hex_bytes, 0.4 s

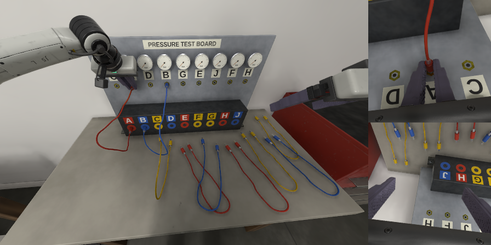R 342 212 312, -4 77 64, -100 0 -7, 128. L -230 242 510, -5 77 63, -100 0 -8, 14. Base. Head -4 42. Camera 486, 0 67 74, 100 0 0

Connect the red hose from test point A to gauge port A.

8008008008008008000007487F887E800800800FF87FC800802800800
